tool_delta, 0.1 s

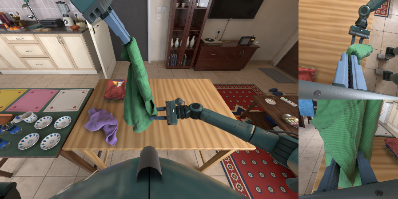R 13 442 337, -98 20 6, 0 -31 95, 30. L -67 94 339, 50 85 15, 0 18 -98, 4. Base. Head 0 45. Camera 1427, 0 71 71, 100 0 0

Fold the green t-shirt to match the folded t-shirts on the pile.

R500500500501501500470 L500500500500500500496 B500500500
